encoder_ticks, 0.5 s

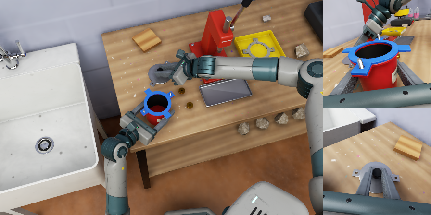R joints 88 17 -108 86 -117 27 34, 749 104 25, 44 60 -67, 80 -60 0, 24. L joints 3 9 2 129 -127 67 -31, 577 115 43, 69 -67 -25, -70 -72 0, 89. Torso joints 697. Base. Camera 75 168 1055, 44 -5 -90, -9 -100 1
3051,2245,820,3027,720,2356,2438,24,2077,2147,2075,3519,605,2809,1695,89,697,0,0,2048

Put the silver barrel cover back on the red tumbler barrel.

3116,2259,860,3121,668,2471,2585,0,2081,2148,2075,3522,603,2815,1702,79,696,0,0,2048
